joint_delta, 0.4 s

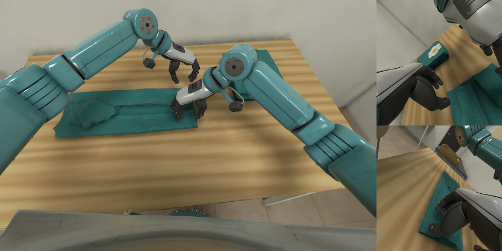R joints 53 16 -51 96 66 -79 -31, 448 14 872, 0 0 -100, 2 100 0, 36, tips 15 21 124, 21 72 125, 4 73 125. L joints 73 17 -64 65 81 -64 -35, 590 39 884, 0 0 -100, -31 95 0, 36, tips 15 -21 125, 21 -73 125, 4 -73 126. Torso joints 283. Base. Camera 145 3 1321, 51 2 -86, 5 -100 0

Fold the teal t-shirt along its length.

R536501515550511459549499t500500499i500500500m500500500 L537523510566498467554501t500500500i500500500m500500500 T466 B500500500
